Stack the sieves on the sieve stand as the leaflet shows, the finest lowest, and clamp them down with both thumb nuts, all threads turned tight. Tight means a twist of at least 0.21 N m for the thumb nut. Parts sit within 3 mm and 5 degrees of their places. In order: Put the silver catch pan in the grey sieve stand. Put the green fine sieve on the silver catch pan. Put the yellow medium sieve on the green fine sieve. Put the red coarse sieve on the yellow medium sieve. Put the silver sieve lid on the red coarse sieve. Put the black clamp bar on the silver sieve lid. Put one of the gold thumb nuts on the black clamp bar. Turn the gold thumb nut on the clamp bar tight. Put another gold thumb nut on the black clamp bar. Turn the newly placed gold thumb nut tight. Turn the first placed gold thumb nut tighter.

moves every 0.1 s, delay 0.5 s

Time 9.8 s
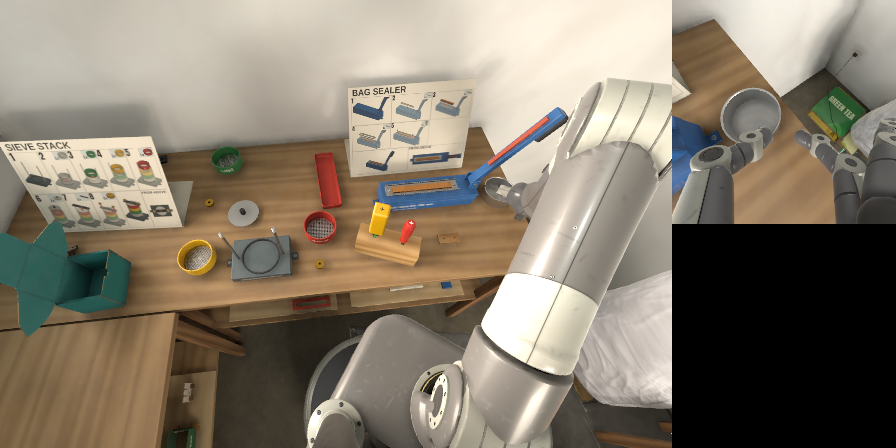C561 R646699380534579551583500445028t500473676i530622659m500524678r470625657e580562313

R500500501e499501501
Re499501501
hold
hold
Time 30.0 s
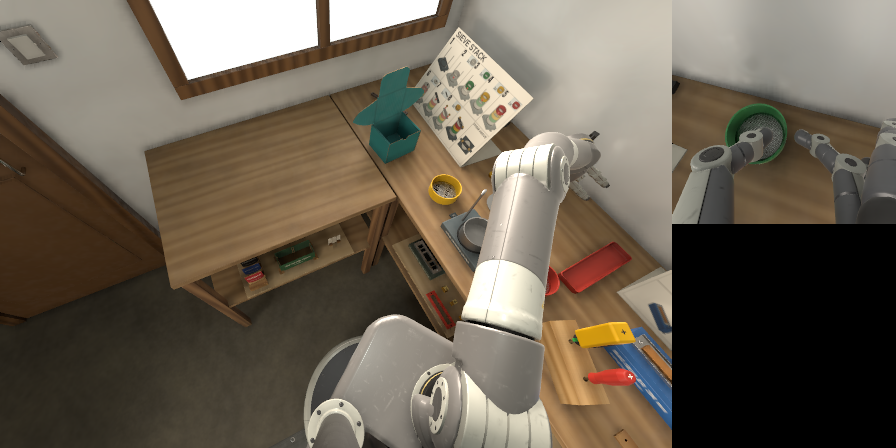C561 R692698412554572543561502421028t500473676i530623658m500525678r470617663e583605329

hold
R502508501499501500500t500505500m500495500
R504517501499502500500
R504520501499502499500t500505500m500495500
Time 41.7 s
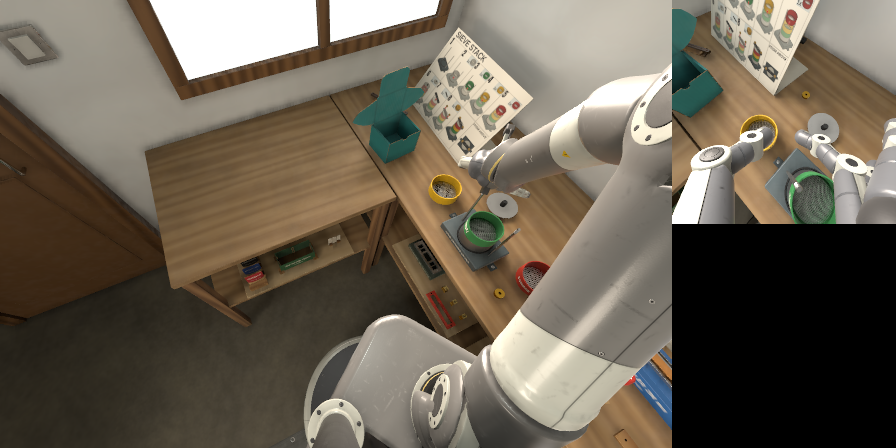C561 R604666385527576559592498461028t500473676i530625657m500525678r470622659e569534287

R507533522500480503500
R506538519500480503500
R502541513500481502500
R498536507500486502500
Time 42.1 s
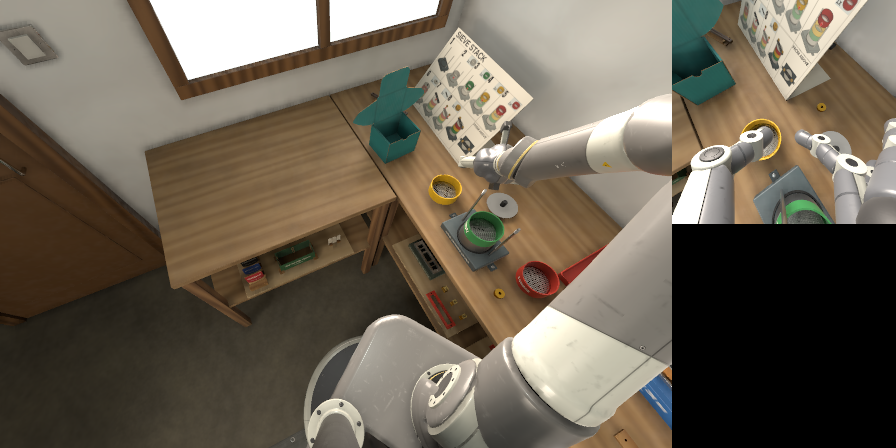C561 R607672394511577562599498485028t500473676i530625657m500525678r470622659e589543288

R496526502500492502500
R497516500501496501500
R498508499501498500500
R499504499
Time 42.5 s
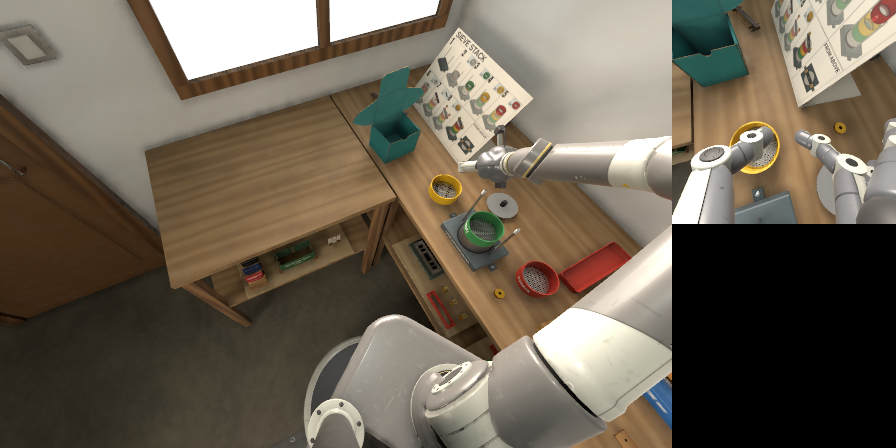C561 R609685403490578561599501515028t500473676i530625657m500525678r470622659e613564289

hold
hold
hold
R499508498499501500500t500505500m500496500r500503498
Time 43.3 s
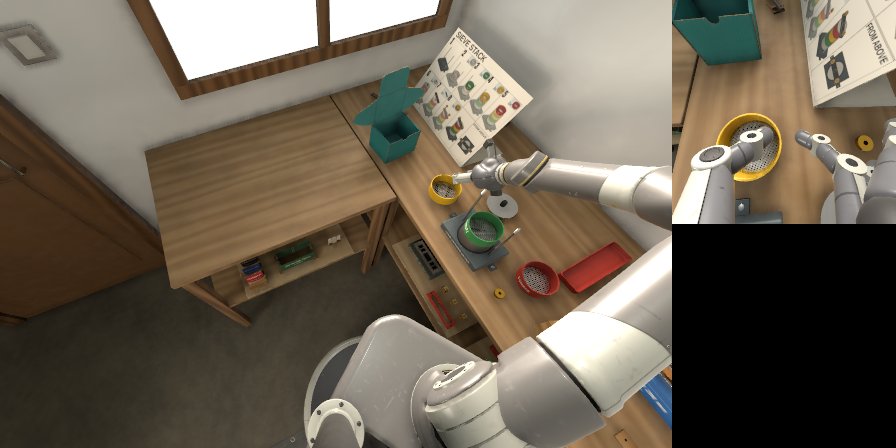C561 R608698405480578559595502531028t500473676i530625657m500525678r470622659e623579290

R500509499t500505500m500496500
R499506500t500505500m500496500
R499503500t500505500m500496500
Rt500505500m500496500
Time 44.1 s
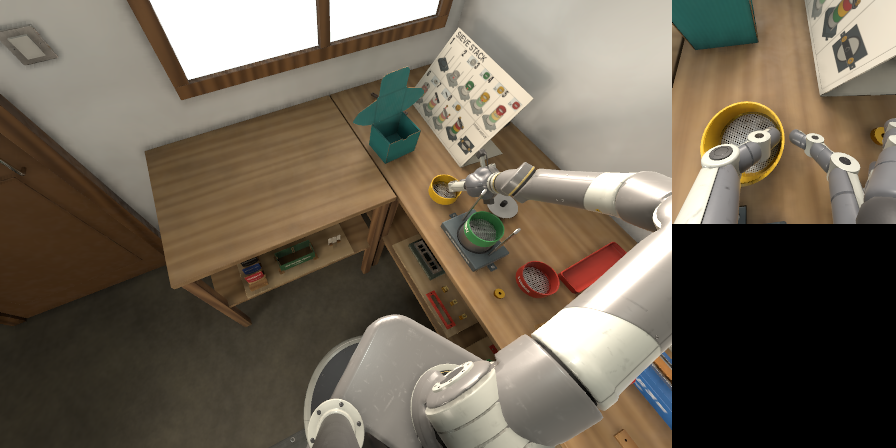C561 R607708404482579559596501529009t500484676i530625657m500516678r470625657e622584293

Rt500509496i500497503m500487494r500497503
Rt500518490i500493506m500473485r500493506
R500498500t500526485i500493506m500464477r500493506
R500494500i500492506r500492506
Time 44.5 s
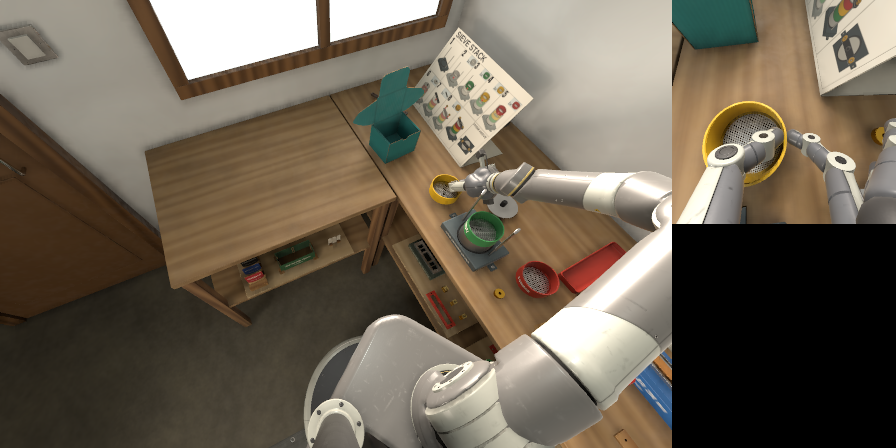C561 R607708404482579559596501529001t500489676i530625657m500512678r470625657e622584293

R500490499i500492506r500492506
R500487499t500524487i500492506r500492506
R500484500i500492505r500492505
R500484501i500492505r500492505
R500486500i500492505r500492505
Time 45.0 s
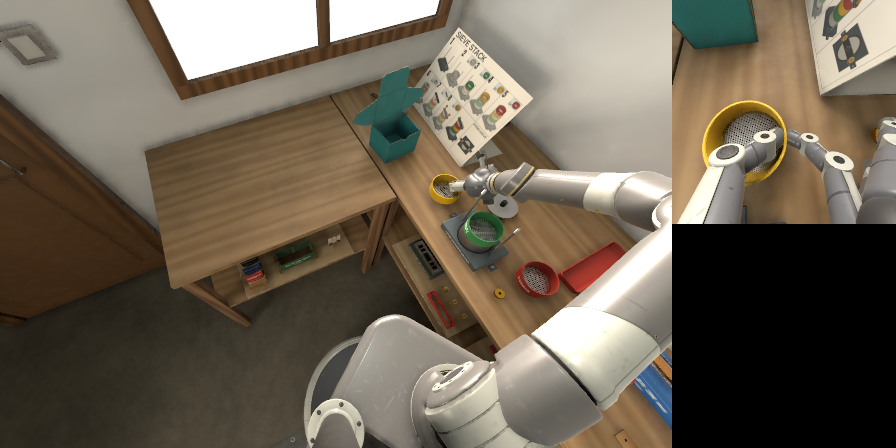C561 R607708404482579559596501529000t500491675i530619662m500510677r470619662e622584293

R500490500i500492505r500492505
R500494500
R500497500
hold
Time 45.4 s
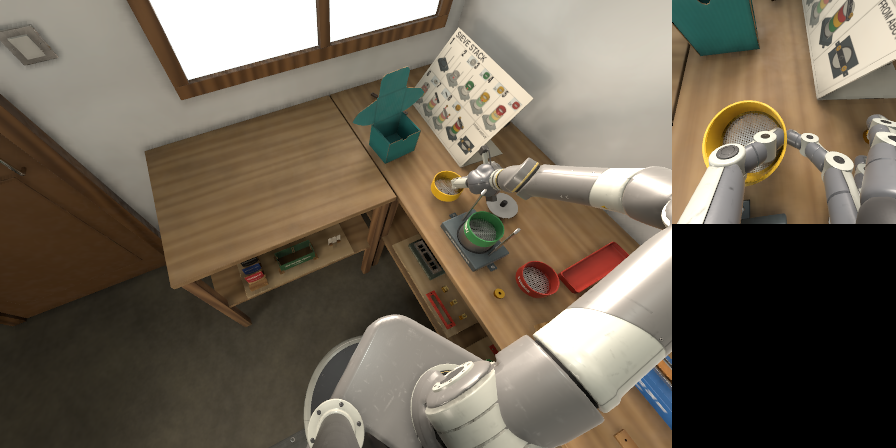C561 R607703404482579559596500529000t500491675i530610668m500510677r470610668e621580292

hold
R500489500500499502500
R499477500501498503500
R499465497
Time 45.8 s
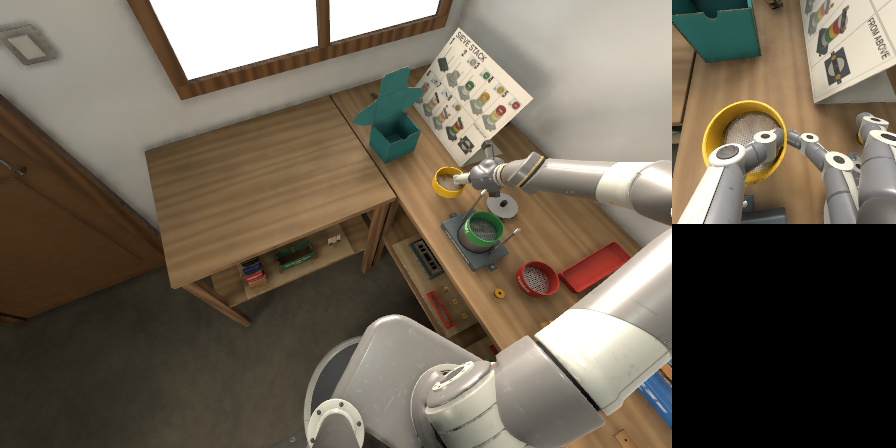C561 R607698404482579559596500529000t500491675i530601674m500510677r470600674e620576291

R497457494500500501500
R498451490500502500500
R499451485
R501453478500502501500
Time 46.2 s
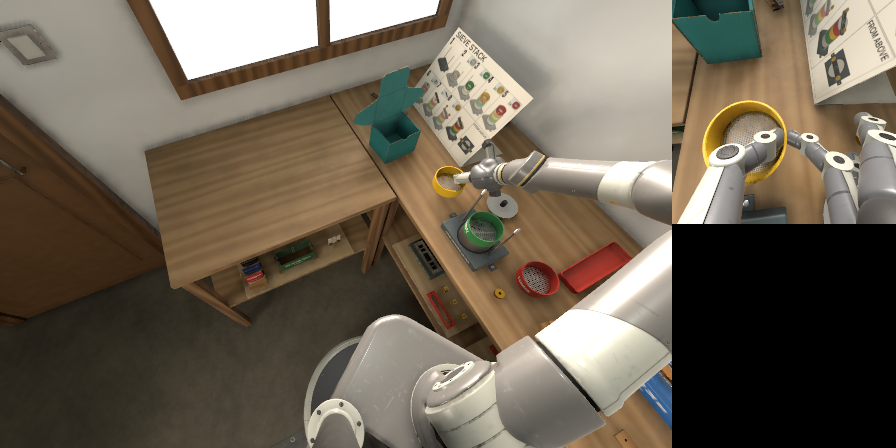C561 R607696404481579558596502529000t500491675i530599675m500510677r470599675e621576290

R502457472500503501500
R502462465499503501500
R503469458499503501500
R504478453500504501500
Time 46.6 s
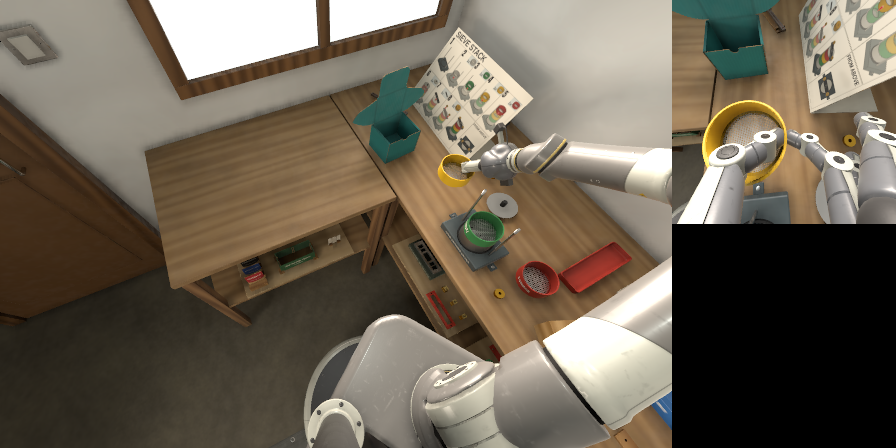C561 R606678401481578559596502529000t500491675i530599675m500510677r470599675e618563282

R505486451500505501500
R504496449500506501500
R504505450499508501500
R507515454499510501500
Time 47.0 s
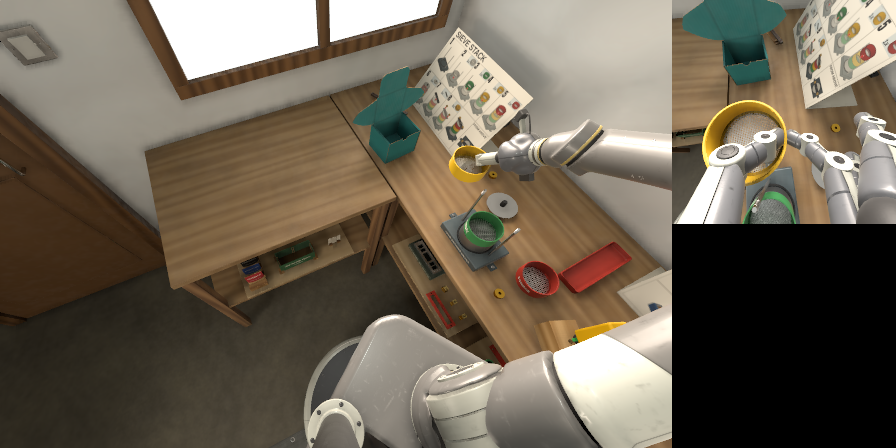C561 R607659389483578560597502524000t500491675i530599675m500510677r470599675e611548267

R510525461500512501500
R514534473500514501500
R517539484499516501500
R518538494499515500500
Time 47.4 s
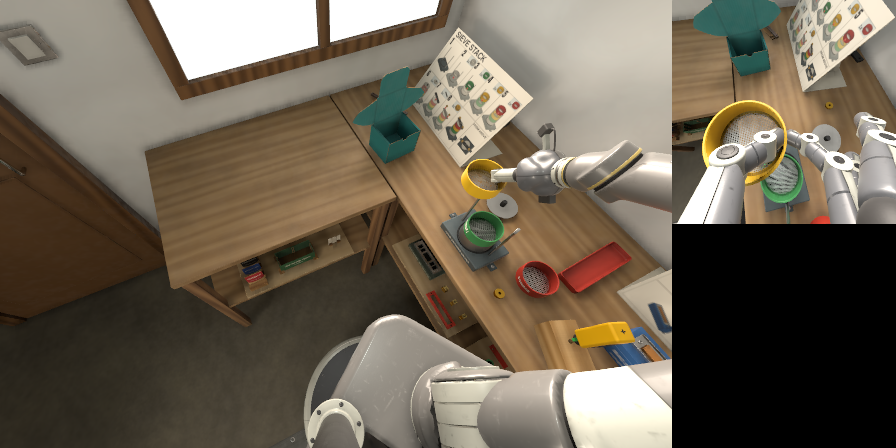C561 R609653367488578561599502516000t500491675i530599675m500510677r470599675e605538248

R517532500499513499500
R513522502499510500500
R508513503499506500500
R505507502499503499500
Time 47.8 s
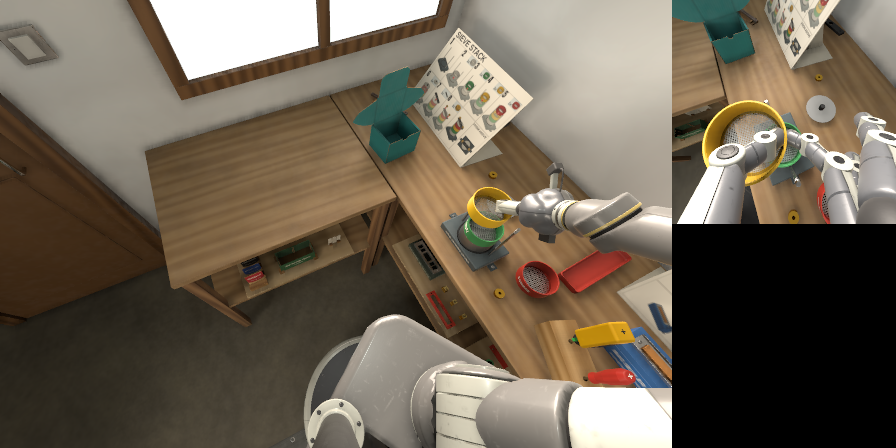C561 R613663351499578563600503498000t500491675i530599675m500510677r470599675e606538240

R502503501
R501501501500501500500
R501500500
hold
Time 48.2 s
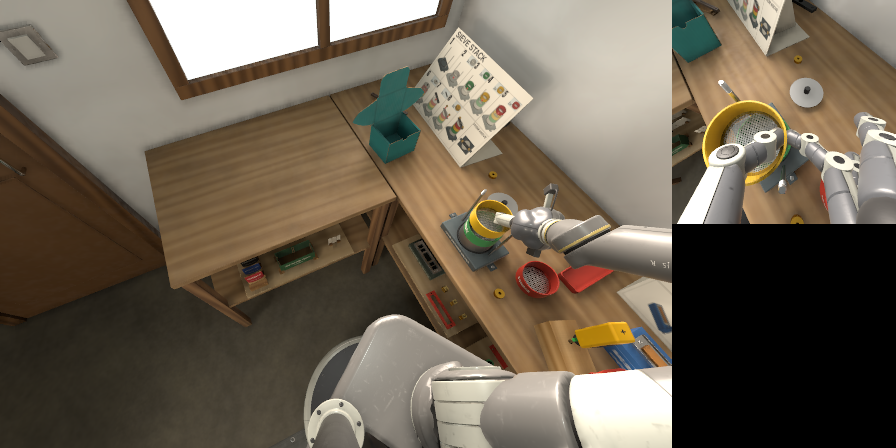C561 R620677349510578561598504479000t500491675i530599675m500510677r470599675e612543248

hold
hold
R500502499499501499500
R501505499499502498500e494497512
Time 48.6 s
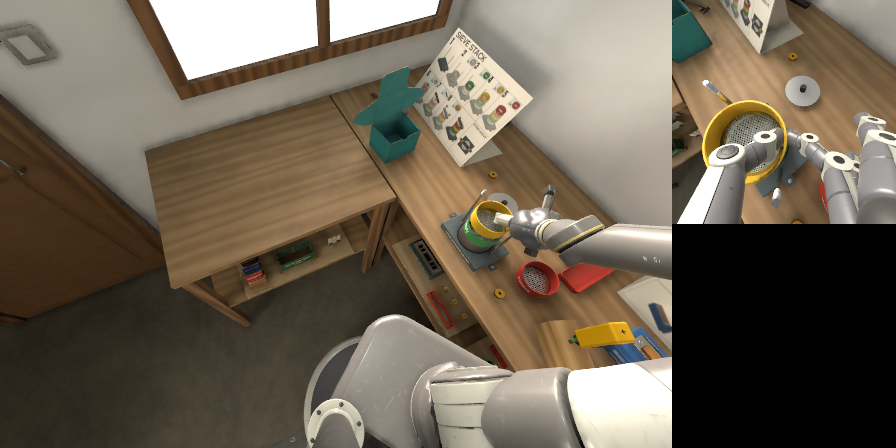C561 R622679350512579560597503476000t500491675i530599675m500510677r470599675e612544251

R500507500e497500512
R500507500499501499500e501503508
R501507500e504505504
R500506500e504505503
R499505500e503504502
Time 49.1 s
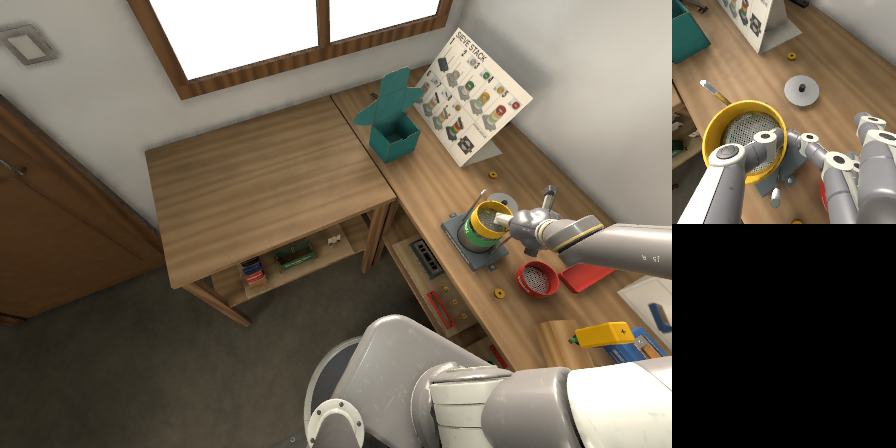C561 R622679350513579560597503475000t500491675i530599675m500510677r470599675e612544252

R499504500e503503502
R500503500e503502501
Re502501500
R500501499
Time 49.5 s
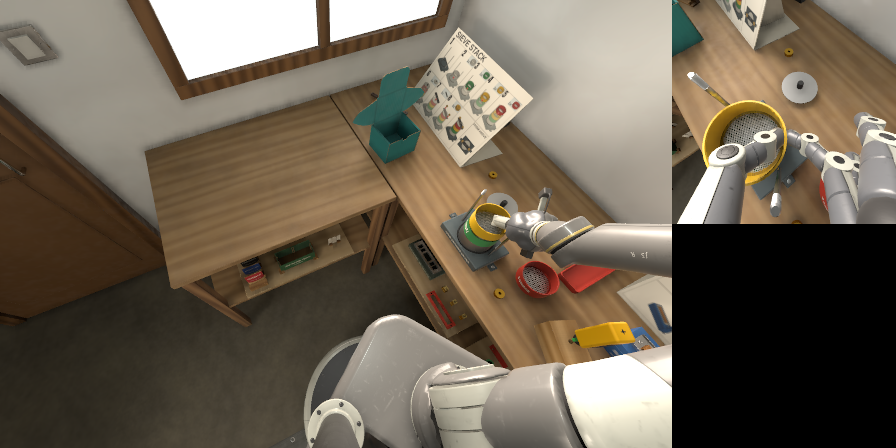C561 R622683350516579559596501473000t500491675i530599675m500510677r470599675e612545256

hold
hold
Rt500512494m500481491
R500500500t500501500m500499500
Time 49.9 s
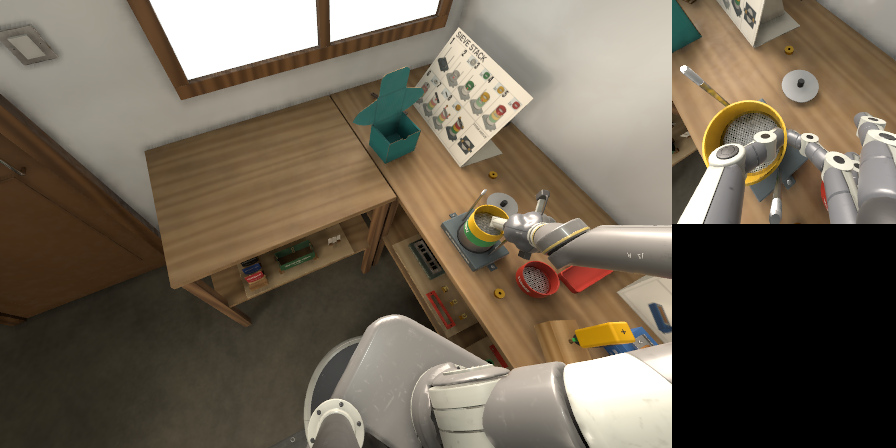C561 R622685350516579559596501473000t500491675i530599675m500510677r470599675e613546257

Rt500498500m500501500
R500499500t500497500m500502500
R500497500t500497499m500503499
R500494500t500490500i500507496m500508500r500507496
R500487500t500485500i500514491m500513500r500514491
R500482500499502501500i500519487m500510501r500519487
R501486499496507502500
R501492499494512503500i500512491r500512491
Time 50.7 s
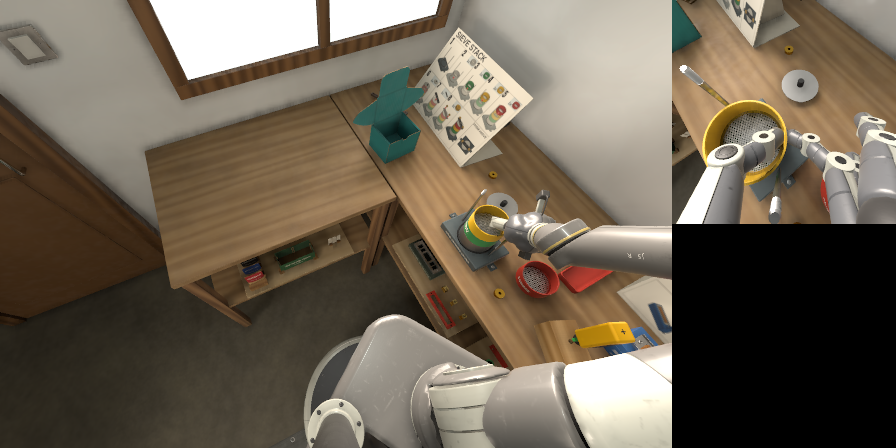C561 R622684350516579559596501473001t500488676i530599675m500512678r470599675e613546256

R501495499494512503500i500507494r500507494
R502496497494511503500
R503497496495511503500i500501499r500501499
R503497497496509502500r500505496
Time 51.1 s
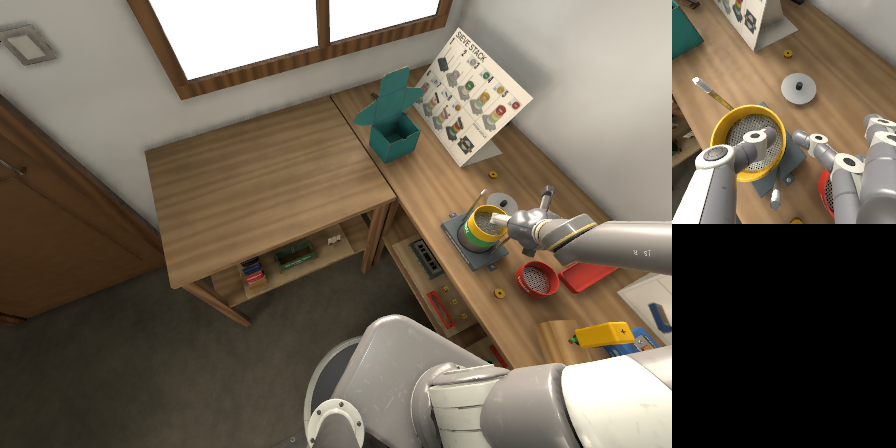C561 R622679350516580558596501472023t500476675i530612667m500523677r470612667e608542255

R503498496496508502500r500505496
R503498496496508502500i500504496
R503498496496508502500
R503499496497508502500
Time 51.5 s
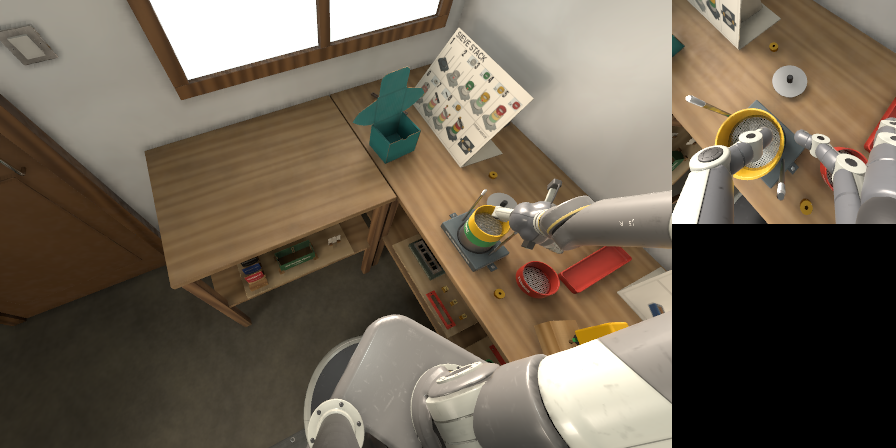C561 R623677348521585548590503456028t500473675i530621660m500525678r470621660e594534265

R503499495497509502500i500504496
R504499494497509502500
R504499494496510502500e477502516
R505500492496513503500e477504518
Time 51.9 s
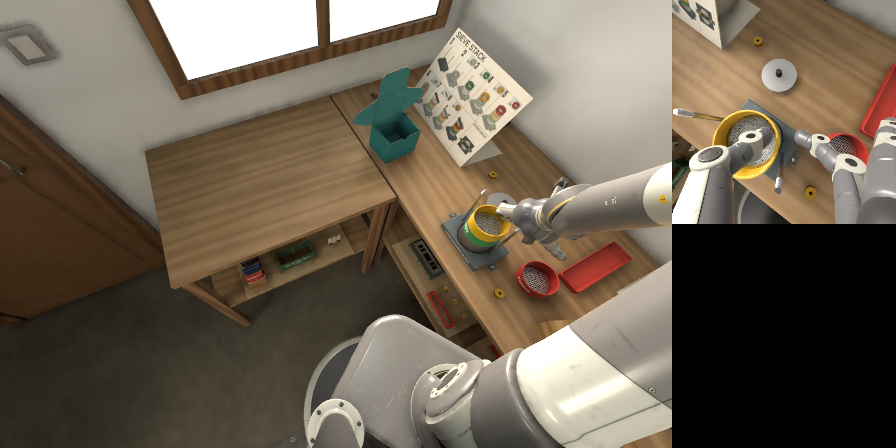C561 R624676347523589540583504444028t500473675i530622659m500525678r470624657e582531273

R507500490496516504500e476505519
R507501489496517504500
R508502488497517503500
R507502488498518502500
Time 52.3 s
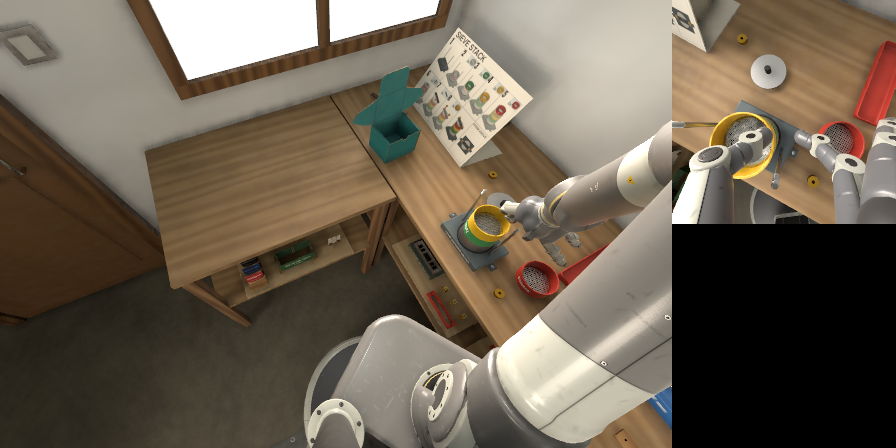C561 R626675344525591534574505433028t500473675i530621660m500525678r470623658e571531280

R507503488499518502500
R507505488499518501500
R507506487499518500500
R506507487500518499500
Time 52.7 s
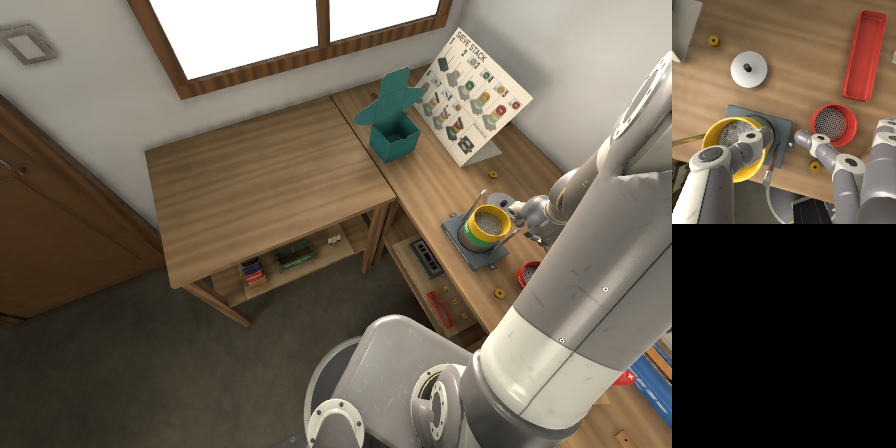C561 R629675340525594523557505418028t500473675i530621660m500525678r470623658e562533287

R506508487500518498500
R506510486500517498500
R505511486499517497500
R505513486499518496500
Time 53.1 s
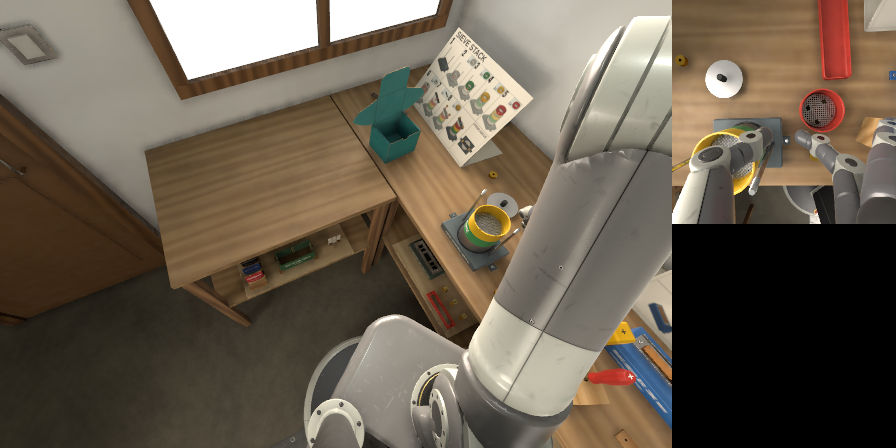C561 R632676334527595514532505405028t500473675i530621660m500525678r470623658e556536294

R505514486499517495500
R506514485499517495500
R506515485498517495500
R506516485497517494500
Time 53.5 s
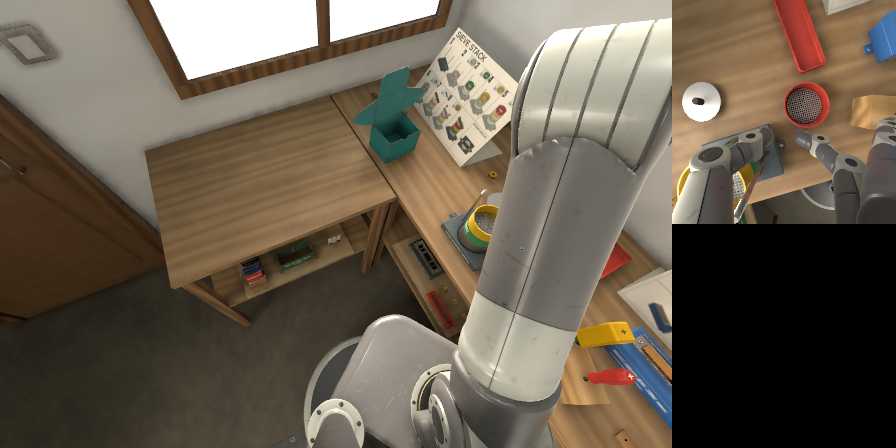C561 R635680328531595506505505400028t500473675i530621660m500525678r470623658e551541300

R506517485497517494500
R506516485497516495500
R506515485497514495500
R505512488497512496500
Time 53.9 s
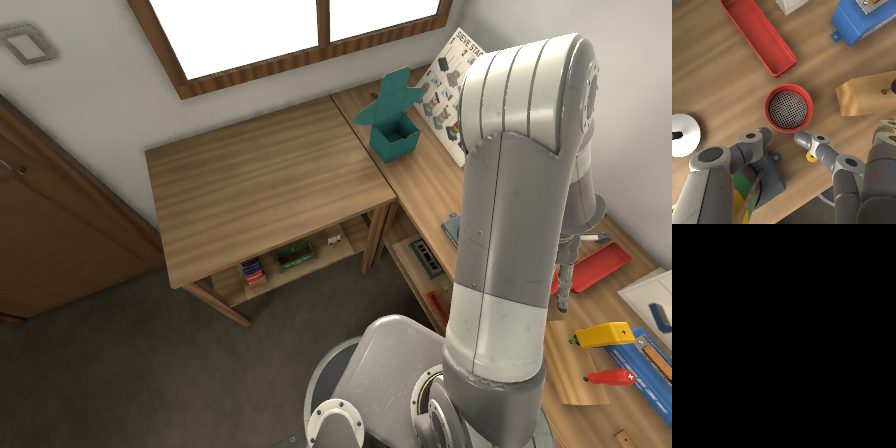C561 R637686321537593495477504403028t500473675i530621660m500525678r470623658e544551311

R504508491497509497500e490530512
R503504495e494518507
R501502498500501500500
R500501499500501500500
